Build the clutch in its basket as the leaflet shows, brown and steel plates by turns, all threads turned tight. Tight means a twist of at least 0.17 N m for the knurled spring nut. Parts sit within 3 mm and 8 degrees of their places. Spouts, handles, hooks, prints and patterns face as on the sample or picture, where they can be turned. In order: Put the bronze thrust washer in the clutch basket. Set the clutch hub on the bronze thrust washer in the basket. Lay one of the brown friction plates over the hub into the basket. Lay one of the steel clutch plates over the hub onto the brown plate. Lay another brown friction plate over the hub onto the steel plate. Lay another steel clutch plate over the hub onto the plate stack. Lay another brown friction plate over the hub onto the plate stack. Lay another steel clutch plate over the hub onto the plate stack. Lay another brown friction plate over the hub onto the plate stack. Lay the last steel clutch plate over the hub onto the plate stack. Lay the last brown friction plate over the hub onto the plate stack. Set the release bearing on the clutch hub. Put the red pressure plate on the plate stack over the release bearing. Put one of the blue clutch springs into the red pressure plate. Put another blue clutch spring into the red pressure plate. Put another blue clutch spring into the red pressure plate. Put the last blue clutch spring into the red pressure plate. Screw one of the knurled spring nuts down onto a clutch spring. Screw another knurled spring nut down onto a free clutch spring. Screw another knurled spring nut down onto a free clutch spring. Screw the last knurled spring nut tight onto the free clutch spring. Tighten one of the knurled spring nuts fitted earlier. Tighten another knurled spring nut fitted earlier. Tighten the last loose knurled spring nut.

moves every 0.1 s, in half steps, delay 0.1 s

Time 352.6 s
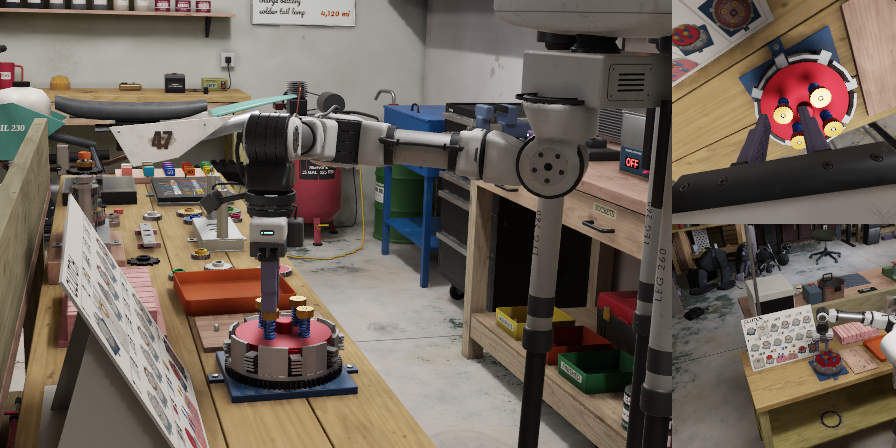C513 R480601565501600500499500600036e502552653

R500518500500484500500e500504502
R500512498500490500500e498508500
R500506500
hold
hold
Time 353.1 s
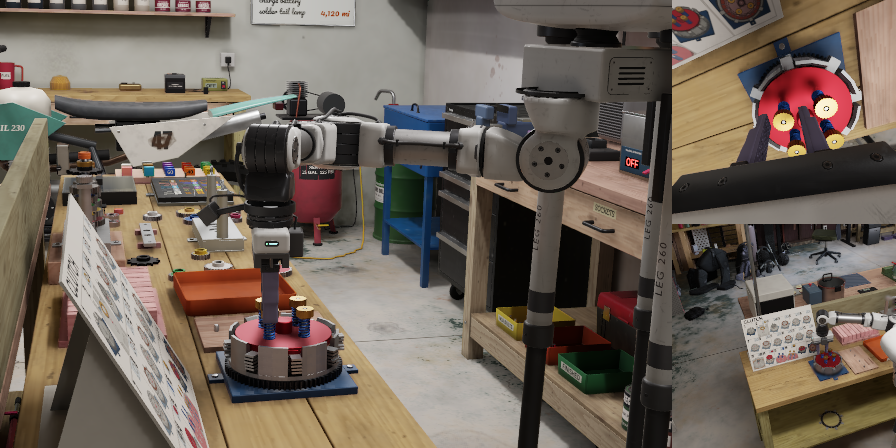C513 R480604565501600500489500599036e502553653

R500500500500500500464
hold
hold
hold
hold
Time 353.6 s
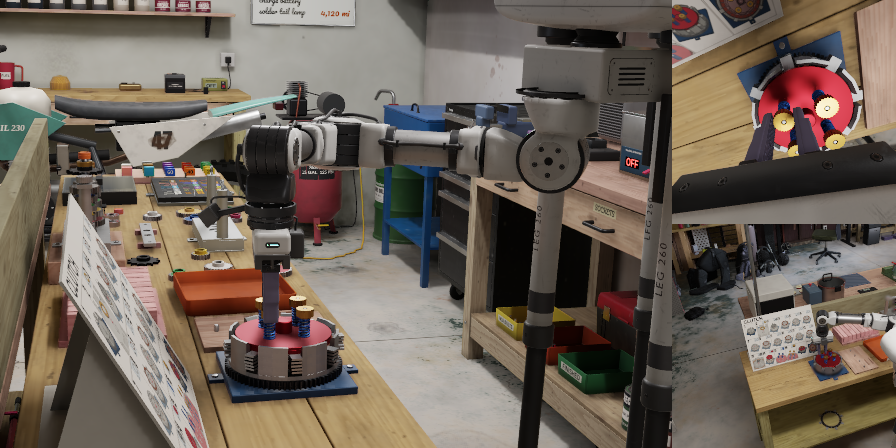C513 R480605565501600500489500599023e502554653

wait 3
R500500500500544500500
R500500500500588500500e500500500
R500500500500610500500
R500500502500612500500
R500500502502614500500
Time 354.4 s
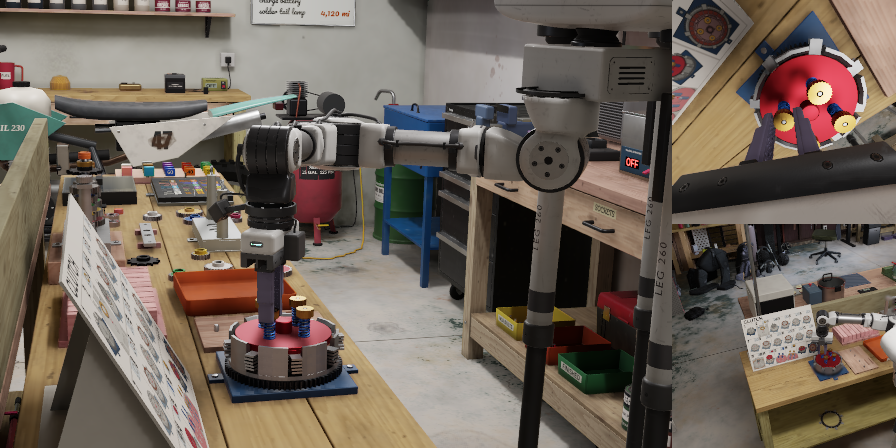C513 R480605565501600500536500593023e502554653

R500500502502614500500
R500500502500614500500
R500500502502614498500
R500500502502614498500
R500500502502614498500
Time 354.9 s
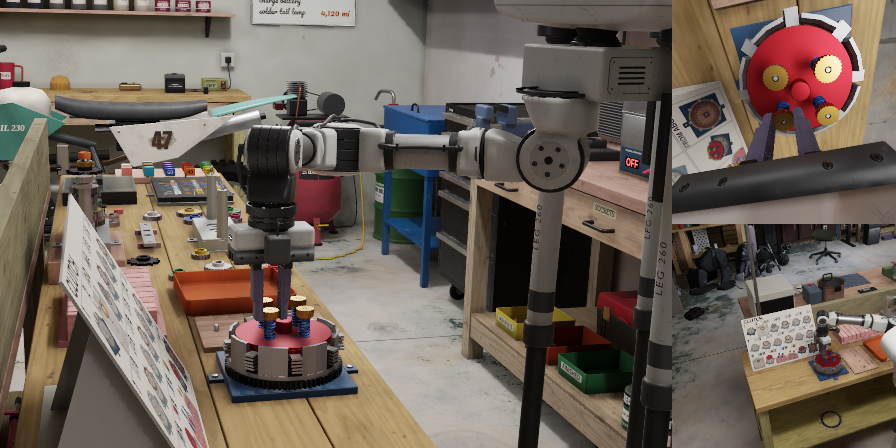C513 R480605565500600500598500521023e502557653

R500500502500614498500
R500500502500614498500
R500500502500614498500
R500500502500614498500
R500500502500612498500
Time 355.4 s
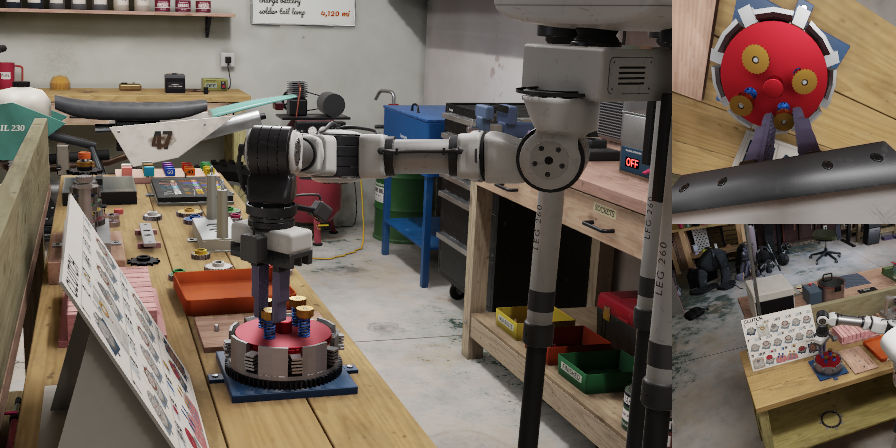C513 R480605565500600500571500429023e502560652

R500500500500612498500
R500500500500614498500
R500500500500614498500
R500500502500614498500
R500500502500614498500
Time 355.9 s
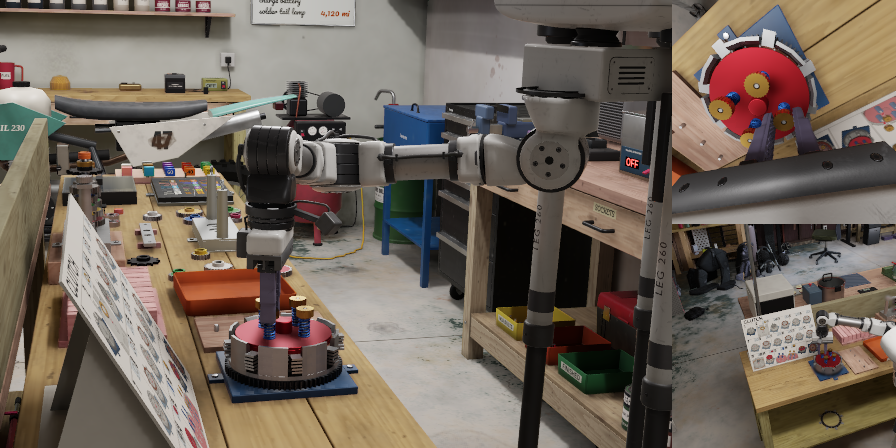C513 R480605565500600501480501402023e502564651

R500500500500614500500
R500500500500616500500e498404519
R500500500500616500500
R499500504500612500500
R500500500500572498500
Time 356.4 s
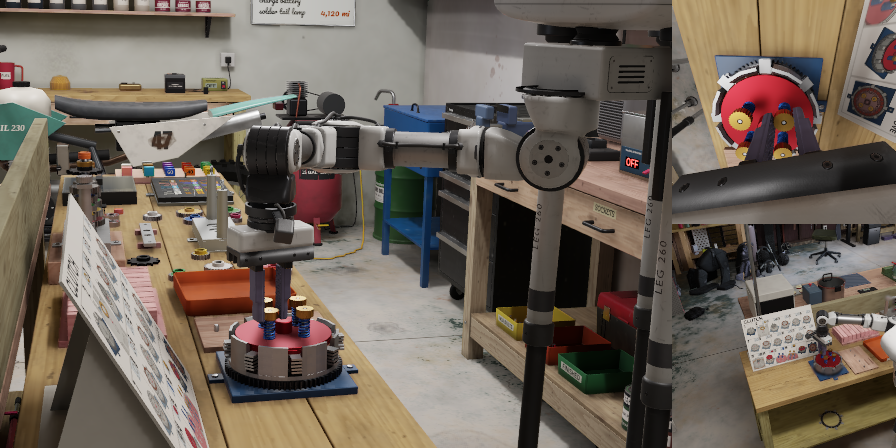C513 R480605565500600500407500462024e502554653

R500500500500532500500e503466504
R500500500500510500500
R500500500
hold
R500500500500504500513
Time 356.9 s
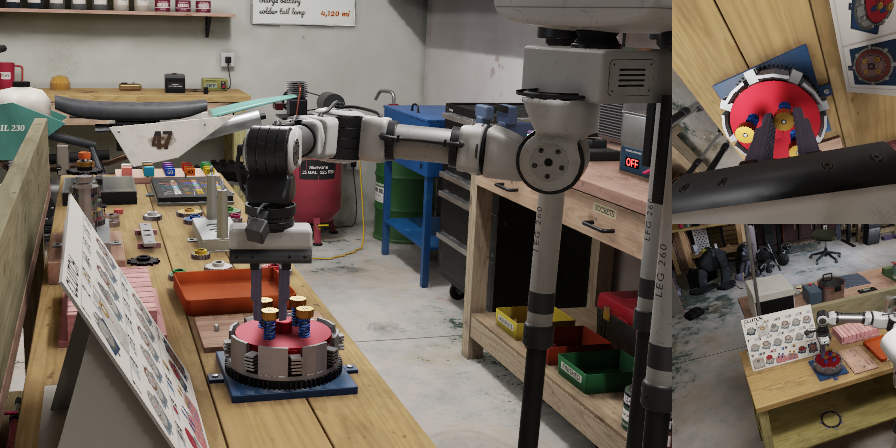C513 R480605565501600500400501492023e502550653

hold
hold
hold
hold
hold
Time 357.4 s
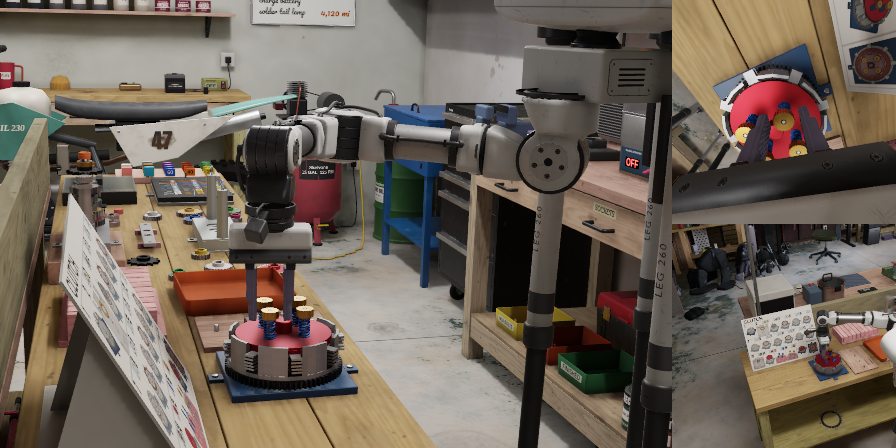C513 R480605565501600500400501493036e502550653

hold
hold
R500492500500498500500
R502480500500496500500
R506460501500490500500
R515444503500482500540
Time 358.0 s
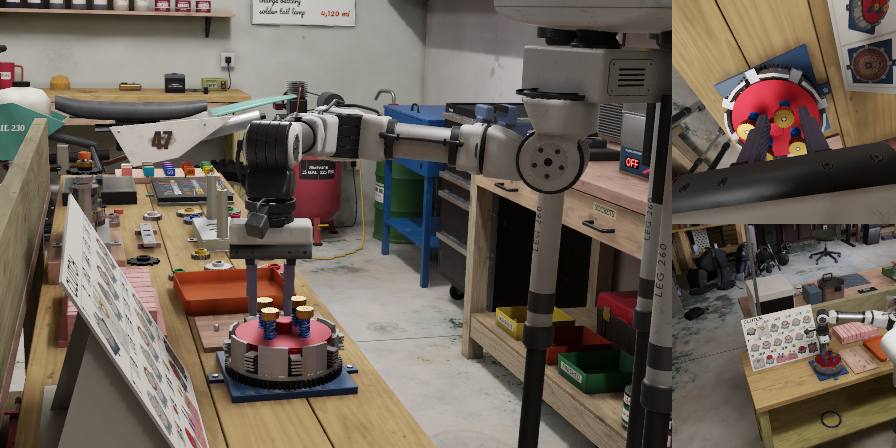C513 R480602565501600500400501492036e502550653

R537442511500472500540
R562450516500466500540e509474523
R584460520500464500540e512474528
R594464522500464500540e515462532
R595470524502466500536e517456531
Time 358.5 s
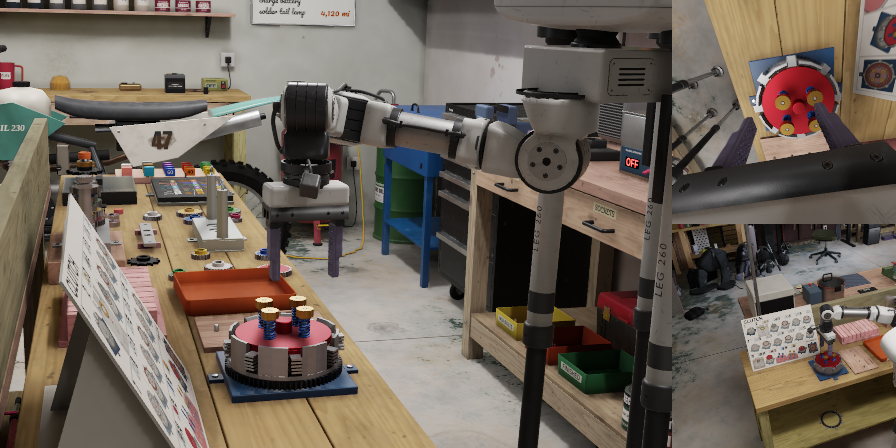C513 R494590569500600500406500466081e504543657

R590472522502468500500e515460525
R571482518502476498500e510482518
R545486511500484498500e506490511
R521494504500492498500e501500506
R508498500
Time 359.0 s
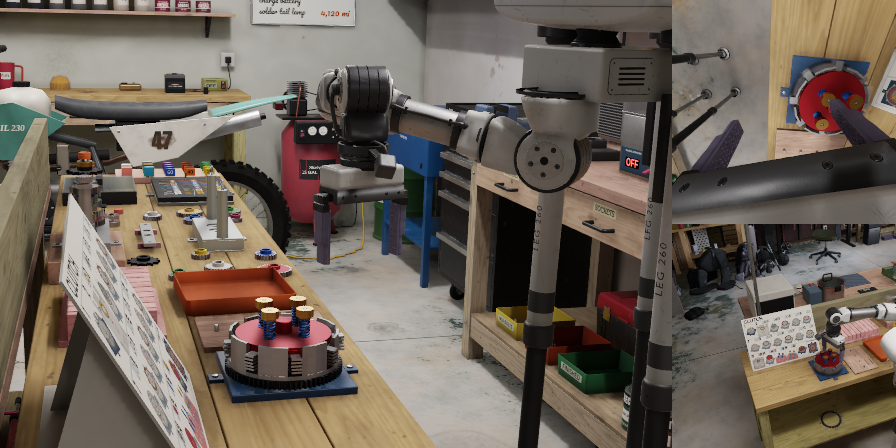C513 R511584573500600500415500447110e507536663

hold
hold
hold
hold
hold
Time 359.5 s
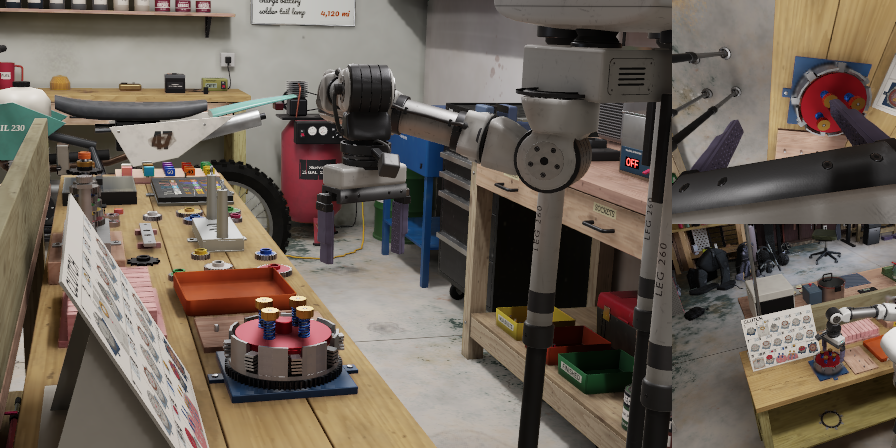C513 R512584573501600500416501446110e507536663

hold
hold
hold
hold
hold
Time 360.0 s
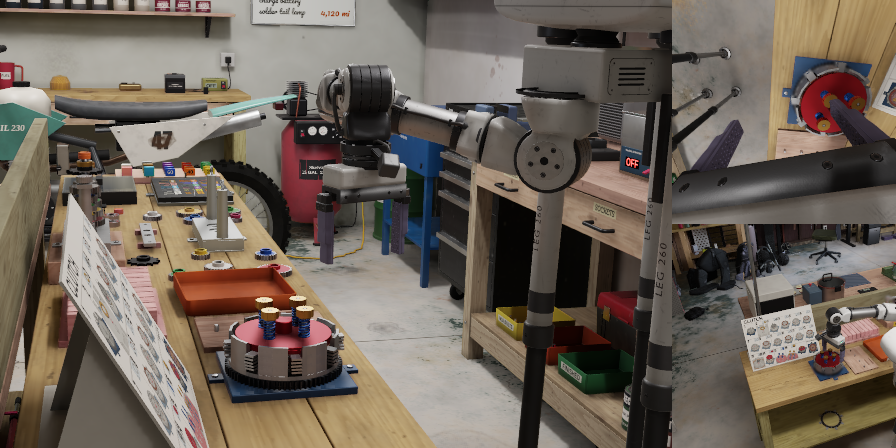C513 R512584573501600500416501446110e507536663

done
